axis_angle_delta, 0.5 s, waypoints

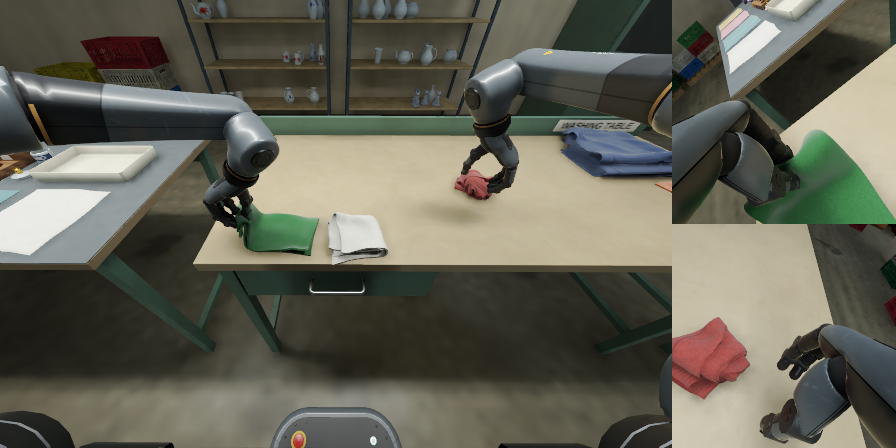R 637 -376 910, 24 10 -96, -44 -88 -20, 55, tips 17 11 124, 27 82 125, 6 82 125, -16 82 121. L 534 238 864, 4 -4 -100, -6 -100 4, 4, tips 17 -31 124, 24 -51 125, 6 -52 125, -13 -48 121. Base. Head 0 45. Camera 131 0 1238, 71 0 -71, 0 -100 0

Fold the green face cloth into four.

right position: 0.0 0.0 0.0; gripper: 5.4; thumb: 0.0 0.0 0.0; index: 0.0 0.1 0.0; middle: 0.0 0.0 0.0; ring: 0.0 -0.1 0.0
left position: -0.1 -4.0 1.7; rotation: 0.99 0.00 -0.13 2.8; gripper: 0.0; thumb: 0.5 -3.8 -1.8; index: -0.2 2.3 -1.1; middle: 0.0 1.2 -0.7; ring: 0.1 0.1 0.0
base: 0.0 0.0 0.0
